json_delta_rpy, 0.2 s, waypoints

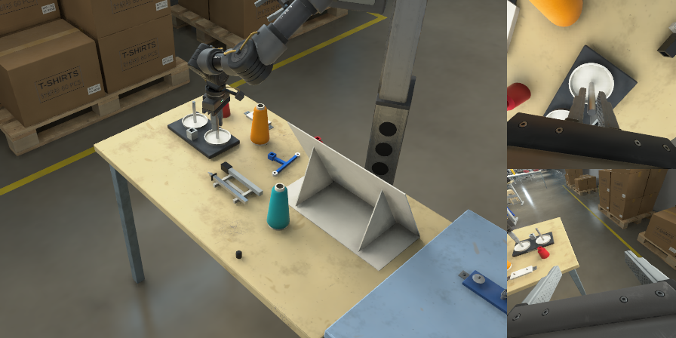R 461 -277 251, 69 58 -42, 67 -73 10, 110. L 451 299 79, 0 0 -100, 16 99 0, 20. Camera -158 1782 1211, 23 -73 -64, -95 -31 1

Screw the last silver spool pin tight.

{"right": {"position": {"x": 0.6, "y": 0.3, "z": -0.1}, "rotation": {"roll": 0.0, "pitch": 0.0, "yaw": 0.1}}, "left": {"position": {"x": 0.7, "y": -0.7, "z": -43.3}, "rotation": {"roll": 0.0, "pitch": -0.2, "yaw": -0.2}}}
